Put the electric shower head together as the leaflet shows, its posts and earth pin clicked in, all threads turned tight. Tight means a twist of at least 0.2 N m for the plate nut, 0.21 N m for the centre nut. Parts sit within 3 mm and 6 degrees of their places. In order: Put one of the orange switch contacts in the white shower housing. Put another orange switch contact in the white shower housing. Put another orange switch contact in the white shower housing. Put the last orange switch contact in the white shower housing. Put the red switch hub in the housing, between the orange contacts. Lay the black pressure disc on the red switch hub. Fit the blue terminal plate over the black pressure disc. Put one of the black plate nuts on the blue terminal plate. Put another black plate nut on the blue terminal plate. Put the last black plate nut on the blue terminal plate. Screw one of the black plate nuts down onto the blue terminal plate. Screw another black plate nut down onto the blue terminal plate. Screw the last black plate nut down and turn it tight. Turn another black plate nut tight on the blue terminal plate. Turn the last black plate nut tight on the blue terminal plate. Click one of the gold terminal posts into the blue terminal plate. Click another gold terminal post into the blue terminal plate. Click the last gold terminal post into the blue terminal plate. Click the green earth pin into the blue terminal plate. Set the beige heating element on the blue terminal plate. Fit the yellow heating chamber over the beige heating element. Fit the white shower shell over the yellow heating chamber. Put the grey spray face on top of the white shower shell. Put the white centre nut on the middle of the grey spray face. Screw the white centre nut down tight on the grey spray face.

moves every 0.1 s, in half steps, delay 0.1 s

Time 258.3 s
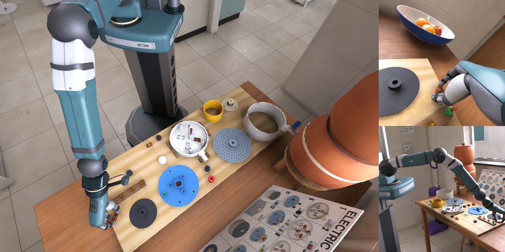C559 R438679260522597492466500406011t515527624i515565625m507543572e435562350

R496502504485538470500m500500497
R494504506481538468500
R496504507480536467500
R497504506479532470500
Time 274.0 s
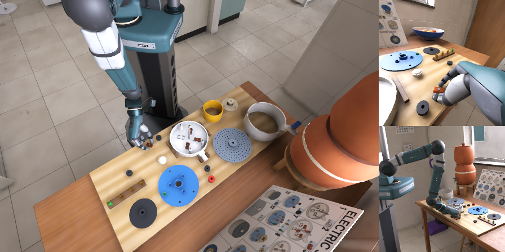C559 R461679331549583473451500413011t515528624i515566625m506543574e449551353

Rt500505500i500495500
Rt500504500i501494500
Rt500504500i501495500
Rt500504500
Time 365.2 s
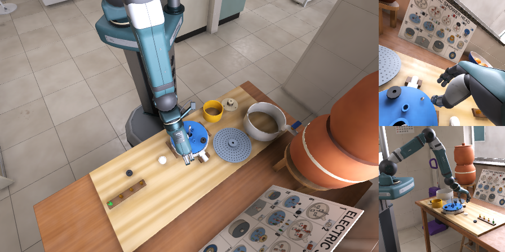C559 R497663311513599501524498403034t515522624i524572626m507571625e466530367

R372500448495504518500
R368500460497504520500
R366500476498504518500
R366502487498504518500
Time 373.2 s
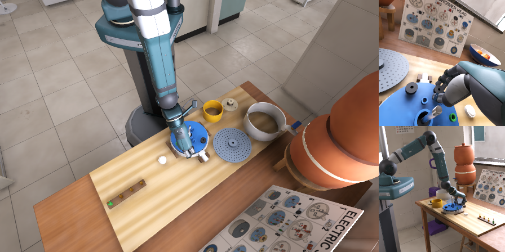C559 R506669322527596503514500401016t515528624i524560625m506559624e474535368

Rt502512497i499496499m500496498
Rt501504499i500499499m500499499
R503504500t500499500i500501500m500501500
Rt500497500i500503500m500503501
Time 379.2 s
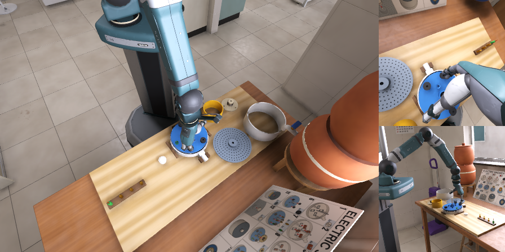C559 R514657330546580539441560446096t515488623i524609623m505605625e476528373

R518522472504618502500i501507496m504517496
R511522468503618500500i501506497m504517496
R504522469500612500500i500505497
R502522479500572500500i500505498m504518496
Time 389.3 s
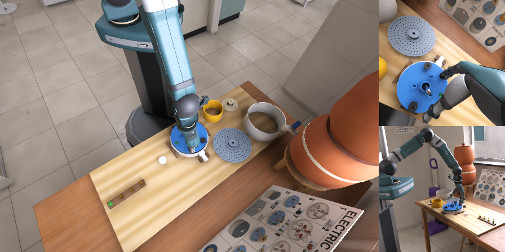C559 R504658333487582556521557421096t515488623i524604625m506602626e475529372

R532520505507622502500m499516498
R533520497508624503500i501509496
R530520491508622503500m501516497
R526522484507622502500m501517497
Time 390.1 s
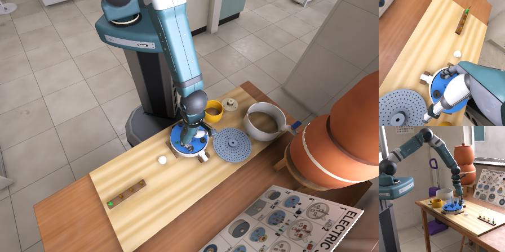C559 R516658324560580505420560493096t515488623i525608623m506605625e478530373

R500522483500574500500m502518497
Ri499504499
Ri499502499
Ri498501499m501518496
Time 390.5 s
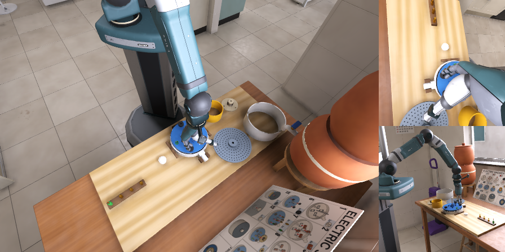C559 R516658321558581487422559519096t515488623i526609623m507605626e479531373

R501522501i498501500
R501510501i497500500
R501498504497494497500i497499501m501519496
R501496516497454497500i498497501
R497500528497410497500i500497501m501515495
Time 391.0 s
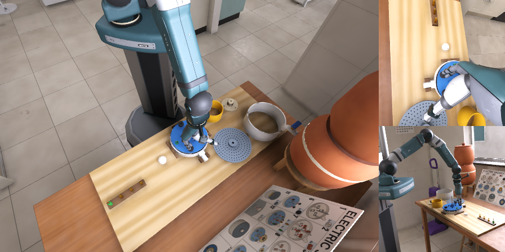C559 R517657322559580495420560509096t515488623i523608623m507613625e478530374

R492504532499388499500i501498501m500510496
R487506532499382499500m500507497
R481506529499380499500m500504498
R475506523499380499500m501503499
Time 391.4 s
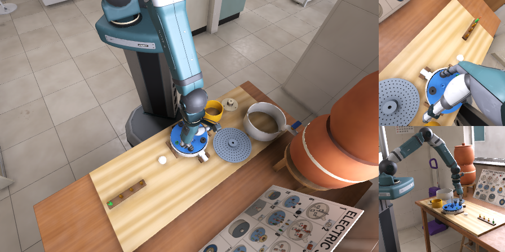C559 R514656331544580541441560446096t515488623i524606624m506615624e477528374

R471504516500382500500m501501499
R469504511500382500500m501500500
R466504505500380500500m501499500
R463502499500380500500m501499501
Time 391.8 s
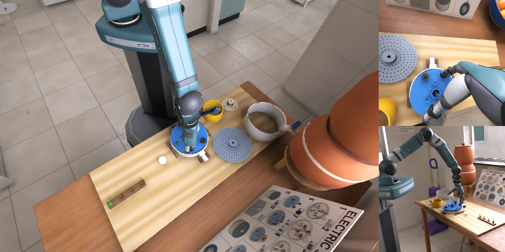C559 R506657334498580560503560420096t515488623i524606624m506612624e475528373

R466502491500382500500m501498501
R469502482500382500500
R472502477500380500500m500498500
R479500473500380500500m500498500
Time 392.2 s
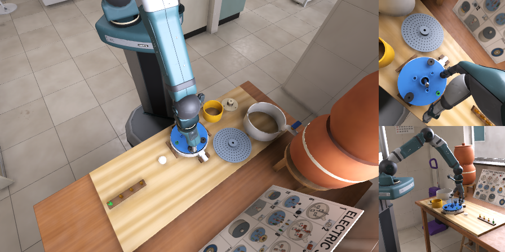C559 R498657330453580537563560450096t515488623i524606624m507609625e474530371

R487500469500382500500
R494500467501380501500m499498500
R501500466501380501500
R508500468500382500500
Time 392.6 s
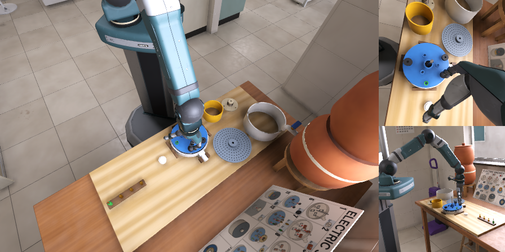C559 R496657321441580488578560516096t515488623i524606624m506607625e475532370

R513500471500382500500
R520500475500382500500
R526500478500382500500
R527504485500388500500
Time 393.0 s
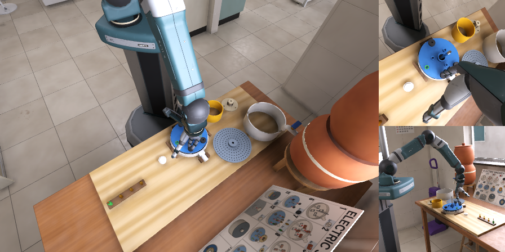C559 R501657314470580448539560570096t515488623i524606624m506607625e477533371

R519514493500428500500
R506524500500480500500
R489522503500544500500
R474522508499592499500m500503501
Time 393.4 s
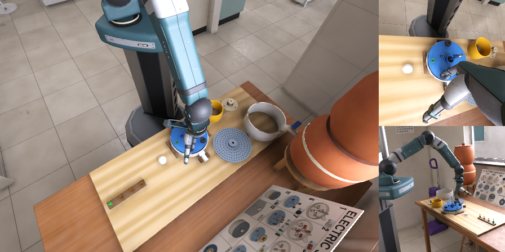C559 R503658314480580444525560576096t515488623i524603625m506603625e478534371

R470520512497616500500m501505501
R471520519497622500500i500505498m501506500
R475520523497622500500m501507500
R481520529497622500500i500506498m501508500
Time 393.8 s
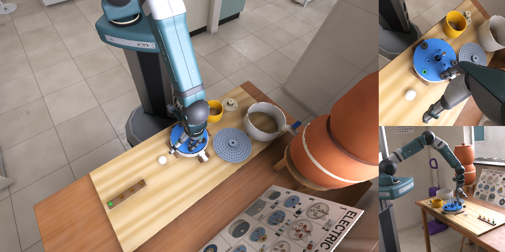C559 R497658319445580476573560532096t515487623i524602625m506602625e477534370

R488520531500622500500m500509500
R494520534500622500500i500507497m500510499
R502520534503624500500i500508497m500510499
R511520531504624502500i499508497m500511499
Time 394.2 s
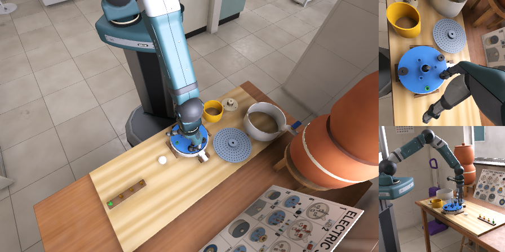C559 R497658328447581525572559464096t515488623i524603625m507602625e475531371

R516520529504622502500i499509496m500512499
R521520525506622500500m500513499
R526520519507622502500i499510496m500514498
R531518512508622503500m500515498
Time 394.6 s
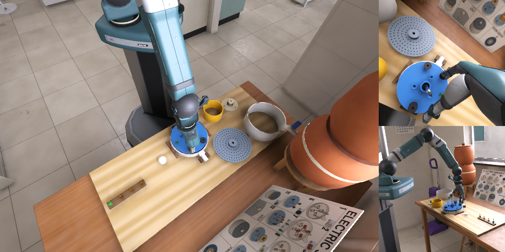C559 R504659333487582556521557421096t515488623i523604625m506602626e475529372

R532520505508622503500i500509496m500516498
R531520498508622503500i501509496m501516498
R530520491507622502500m502517498
R527520485507622502500i502508497m502518497
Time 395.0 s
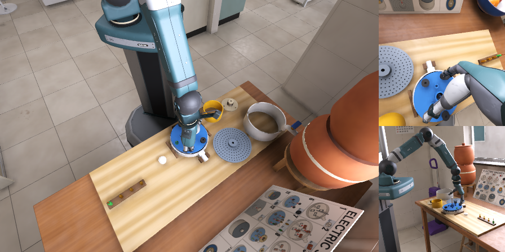C559 R512658331536580547454559434096t515488623i522606624m505603626e476529373

R522522479507622502500m502518497
R518524475504622502500i502506497m502518497
R511524471504620502500i502505498m502518497
R503524472503612500500
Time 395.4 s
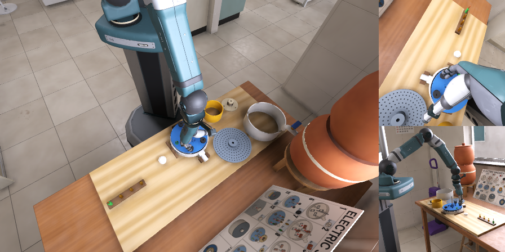C559 R516658324560580505420560493096t515488623i524609623m506605626e478530373

R502526482500574500500i501503499m502518496
Rm501518496
Ri500502499
R501524501i500502499
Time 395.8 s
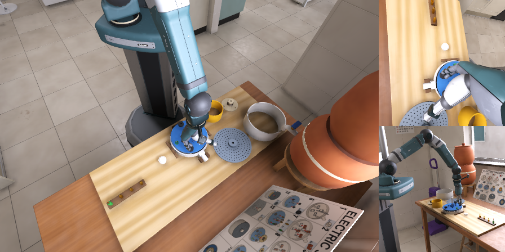C559 R516658321558581488422559519096t515488623i525609623m507605626e479531373

R501522501m500519496
R501510501i499501500
R501498501497496497500i499500500
R501496513497458497500i499498501m499519495
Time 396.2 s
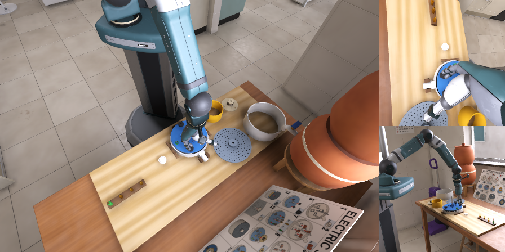C559 R517657321558581488421559518096t515488623i524610623m507609626e479531373

R499502525497418497500i499497501m499515495
R494504531497396497500i500497501m499510496
R488506531499390499500m500507497
R482506528499390499500m500505498
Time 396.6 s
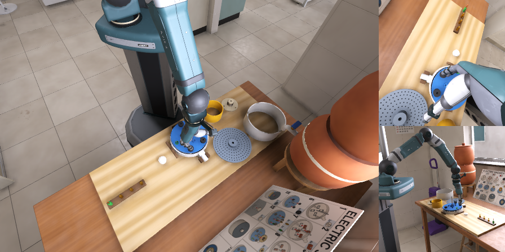C559 R516657328554580527428560464096t515488623i524606624m505615624e477528374

R478506524499390499500m501504499
R476504518500390500500m501502499
R471504513500390500500m502502500
R467504506500388500500m502500500
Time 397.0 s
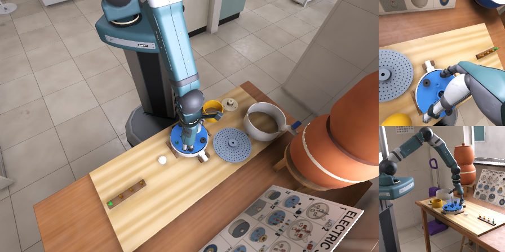C559 R510657333518580557476560424096t515488623i524606624m505613624e475528373

R466504502500388500500m502500500
R468504495500390500500m501499500
R471502489500390500500m501499501
R473502484500390500500m500499501
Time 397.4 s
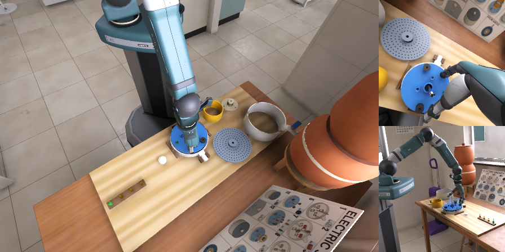C559 R501657333471580552539560430096t515488623i524606624m507610625e474529372

R476504481500396500500m500499501
R486514486501434501500m500499500
R496524496501482501500
R505524509501540501500
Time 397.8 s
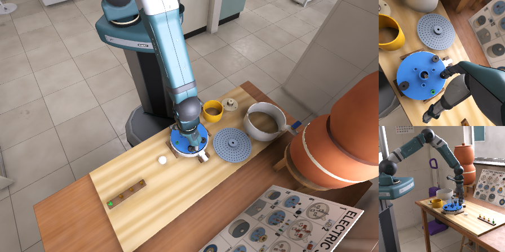C559 R498658329450581532567559455096t515488623i524604625m508603626e475531371

R512522522503586500500m499506500
R518520524504608502500i499504499m499507499
R522520520507612502500i499506498m499509499
R525518515508614503500i500507498m499510499
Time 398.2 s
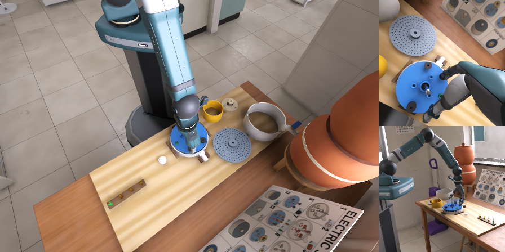C559 R503659332484582555525557422096t515488623i523601626m506601625e475530372

R528518509508614503500i500508497m500511499
R530518502508614503500i501509497m500512499
R528518498507614502500i501509496m501513499
R527520491507612502500i502510496m501513499
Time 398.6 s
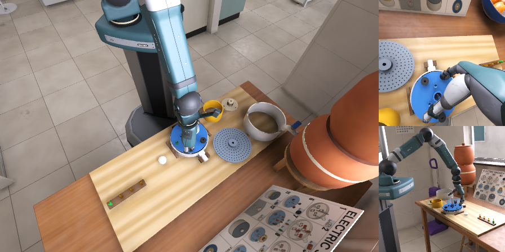C559 R511659332531581550462559429096t515488623i523603625m505603625e476529373

R524520485507612502500m501513499
R520522481506614503500i502509497m501514499
R516522479504612502500i501509496m502513499
R510524476503612500500
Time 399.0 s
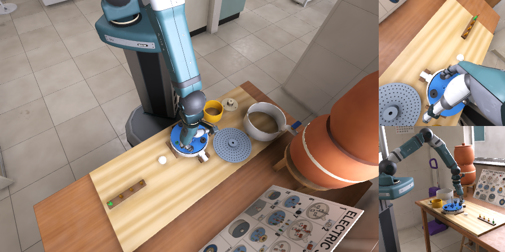C559 R516658325558580515423560479096t515488623i525607624m506606624e477530373

R506526475501606501500i500506497m501512500
R505526485500570500500i500503499
Ri499497502
R509524497496508498500i499495503m498512500
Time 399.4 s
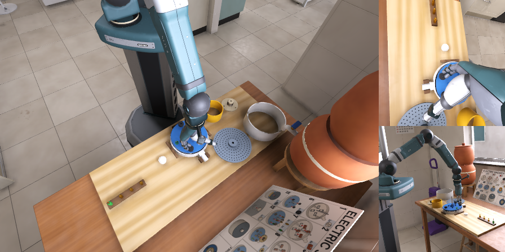C559 R515658321558581488421559519096t515488623i524611622m509606625e478531373

R510524499494504497500i499495502
R508524500m497512500
Rm497512500
R508522500m496512499
